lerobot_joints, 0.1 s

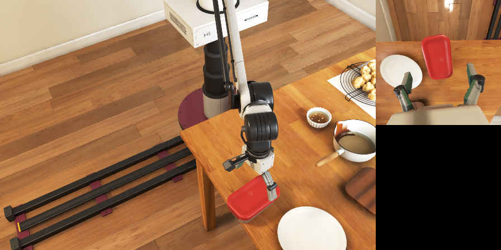R joints 24 71 114 0 90 58, 852 -360 143, 0 -1 -100, -99 -14 0, 126. Torso joints 379. Camera 1359 -767 1107, -63 26 -73, 46 88 -8
{"j1.pos": 23.5, "j2.pos": 70.6, "j3.pos": 114.5, "j4.pos": -0.3, "j5.pos": 90.0, "j6.pos": 58.2, "grip.pos": 100, "t1.pos": 379.1}

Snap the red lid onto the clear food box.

{"j1.pos": 23.5, "j2.pos": 68.8, "j3.pos": 112.8, "j4.pos": -0.3, "j5.pos": 90.0, "j6.pos": 58.2, "grip.pos": 100, "t1.pos": 379.0}
